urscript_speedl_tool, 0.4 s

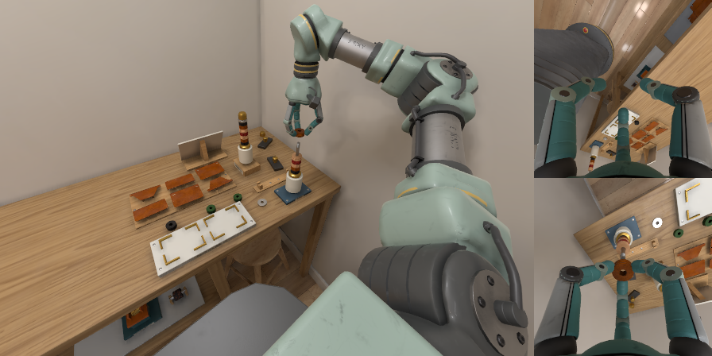R 97 294 544, 1 100 0, -93 1 36, 26, tips 0 -22 146, 19 11 146, -17 8 146. L -378 255 -63, 0 100 0, -99 0 -15, 55, tips 0 36 146, 31 -18 146, -31 -17 146. Base. Head -39 42. Camera 557, 0 67 74, 100 0 0

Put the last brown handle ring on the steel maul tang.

speedl(in_tool([0.001, 0.000, 0.039, 0.03, -0.01, 0.00]), a=5) # right
rq_move(235) # right
set_thumb([0.000, 0.002, -0.002]) # right
set_index([0.001, -0.002, -0.002]) # right
set_middle([-0.001, 0.004, 0.000]) # right
speedl(in_tool([0.000, 0.000, 0.000, 0.00, 0.00, 0.00]), a=5) # left
rq_move(156) # left
set_thumb([0.000, 0.000, 0.000]) # left
set_index([0.000, 0.000, 0.000]) # left
set_middle([0.000, 0.000, 0.000]) # left
set_base([0.000, 0.000, 0.000])
set_head([0.00, 0.00])
